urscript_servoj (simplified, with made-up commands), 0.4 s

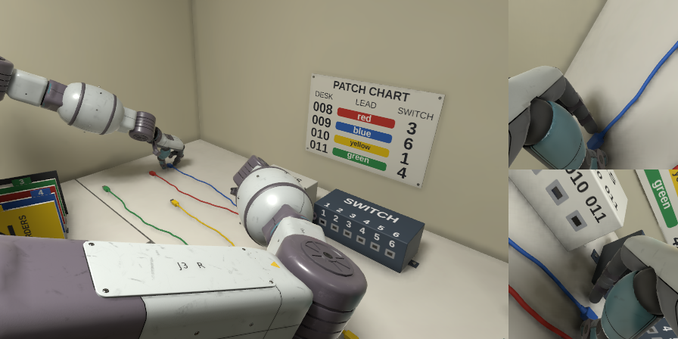R joints 79 2 -88 75 18 -81 53, 769 182 21, 18 -39 -90, 95 32 6, 13, tips 19 35 153, 23 81 155, 9 54 93. L joints 48 85 -61 86 34 -36 43, 579 819 22, -5 42 -91, -97 -22 -5, 13, tips 21 -34 153, 23 -82 155, 8 -55 93. Torso joints 530. Base. Camera 246 -437 611, 45 78 -44, 87 -50 1
right: servoj([1.3840, 0.0426, -1.5298, 1.3023, 0.3100, -1.4056, 0.9223])
right: rq_move(228)
right: set_thumb([0.019, 0.035, 0.153])
right: set_index([0.023, 0.081, 0.155])
right: set_middle([0.009, 0.054, 0.093])
left: servoj([0.8351, 1.4876, -1.0718, 1.5035, 0.5871, -0.6256, 0.7575])
left: rq_move(227)
left: set_thumb([0.021, -0.034, 0.153])
left: set_index([0.023, -0.082, 0.155])
left: set_middle([0.008, -0.055, 0.093])
set_torso([0.530])
set_base([0.000, 0.000, 0.0000])

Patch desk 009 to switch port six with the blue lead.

right: servoj([1.3822, 0.0464, -1.5315, 1.3047, 0.3051, -1.4032, 0.9254])
right: rq_move(237)
right: set_thumb([0.021, 0.039, 0.154])
right: set_index([0.023, 0.076, 0.155])
left: servoj([0.8370, 1.4853, -1.0705, 1.5011, 0.5885, -0.6262, 0.7537])
left: rq_move(239)
left: set_thumb([0.021, -0.039, 0.153])
left: set_index([0.023, -0.076, 0.155])
left: set_middle([0.008, -0.054, 0.093])
set_torso([0.529])
set_base([0.000, 0.000, -0.0005])
